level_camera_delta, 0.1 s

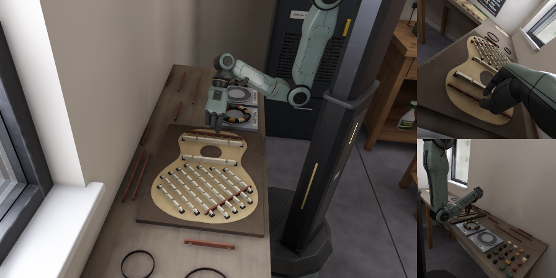R 81 801 1102, 0 100 0, -23 0 -97, 0, tips 20 42 149, 22 70 150, 8 53 90, -14 49 80. Base. Camera 865, 3 61 79, 100 -5 0

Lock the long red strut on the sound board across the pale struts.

R500510500501503499501t500500500i500500500m500500500r500500500 B500500500
